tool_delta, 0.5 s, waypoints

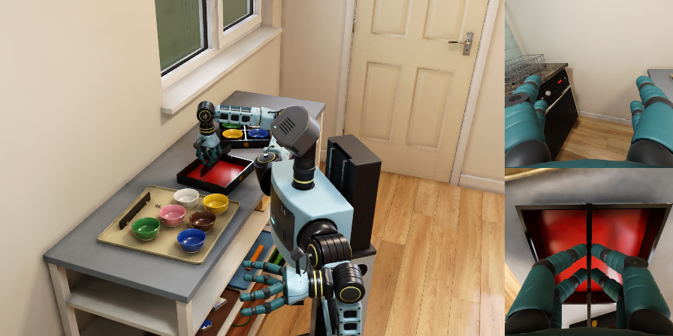R -167 1007 1847, 3 100 5, -89 0 46, 0, tips 19 -8 130, 19 9 131, -19 8 131, -19 -8 130. L -9 796 883, -100 7 2, 3 14 99, 112, tips 19 66 131, 19 -66 131, -19 -66 131, -19 66 131. Base. Camera 1928, 0 49 87, 100 0 0

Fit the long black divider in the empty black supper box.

R488507515500500500501t500511495i500482491m500482491r500517491 L500500500 B500500500
